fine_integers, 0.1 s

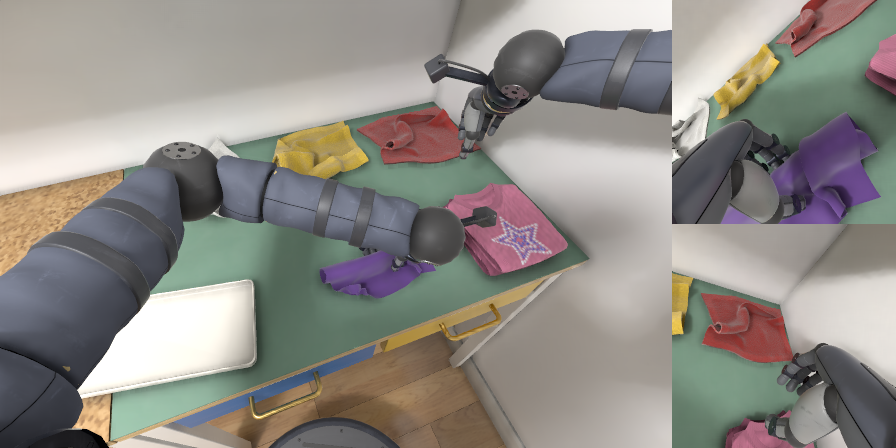R 633 -189 961, 1 0 -100, 98 -18 1, 36, tips 15 21 125, 21 72 125, 4 72 126, -13 73 122, -28 75 109. L 472 -62 821, 0 1 -100, -91 -42 0, 33, tips 16 -15 125, 23 -66 127, 4 -61 127, -12 -54 121, -27 -53 109. Base. Head 5 52. Camera 125 7 1341, 61 5 -79, 9 -100 0
63294,-18946,96120,24083,20089,72,3634,1490,2071,12455,2085,7224,12496,381,7186,12566,-1263,7298,12169,-2758,7490,10892,47226,-6228,82098,-26445,16855,27,3312,1595,-1535,12500,2279,-6563,12739,420,-6132,12664,-1221,-5379,12080,-2748,-5305,10933,0,0,0,863,9064

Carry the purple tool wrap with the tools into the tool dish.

63321,-18971,96098,24087,20093,71,3643,1491,2076,12453,2082,7263,12535,413,7163,12594,-1228,7266,12123,-2775,7426,10917,47205,-6229,81862,-26415,16841,18,1824,1803,-5436,11399,2044,-4152,11888,488,-4900,12132,-1181,-5145,12016,-2739,-5291,10932,0,0,0,854,9059
